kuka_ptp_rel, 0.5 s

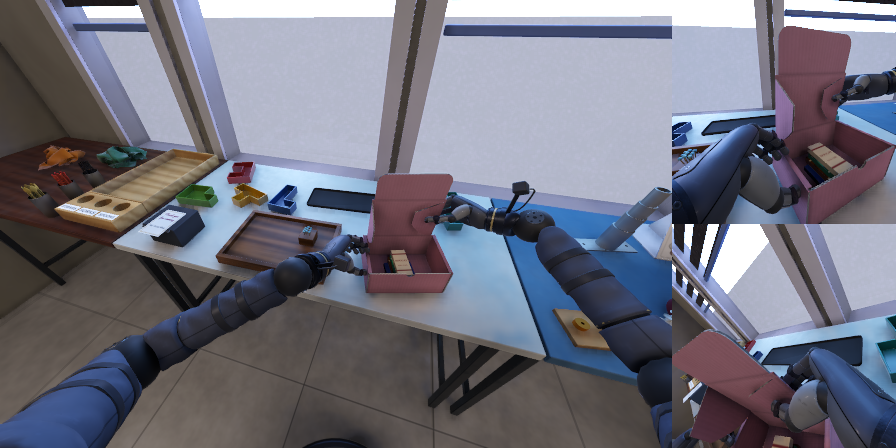R joints 45 47 -37 77 118 -47 14, 642 -209 163, -6 94 -34, 100 7 0, 6, tips 15 29 123, 20 49 124, 4 51 124, -13 52 121, -29 52 109. L joints 37 29 -57 113 15 -47 77, 539 -40 85, 20 -66 -72, -95 6 -32, 45, tips 15 -17 124, 21 -77 125, 4 -77 125, -13 -77 121, -27 -79 109. Torso joints 616. Base. Head 4 41. Camera 134 6 556, 76 5 -65, 6 -100 0

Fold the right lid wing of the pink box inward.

R: PTP_REL {A1 -1.14, A2 1.34, A3 1.36, A4 0.17, A5 1.18, A6 -1.17, A7 -1.03}
R: GRIP(52.0)
R: SET_thumb({thumb_x 0.4, thumb_y -22.4, thumb_z 0.8})
R: SET_index({index_x 0.3, index_y 21.8, index_z 0.8})
R: SET_middle({middle_x 0.6, middle_y 28.2, middle_z 1.1})
R: SET_ring({ring_x 0.3, ring_y 22.5, ring_z 0.5})
R: SET_little({little_x 2.0, little_y 30.8, little_z -1.2})
L: PTP_REL {A1 0.01, A2 -0.01, A3 0.00, A4 -0.06, A5 0.03, A6 0.04, A7 -0.01}
L: GRIP(29.2)
L: SET_thumb({thumb_x 0.1, thumb_y -1.1, thumb_z 0.0})
L: SET_index({index_x -1.0, index_y 0.0, index_z -0.3})
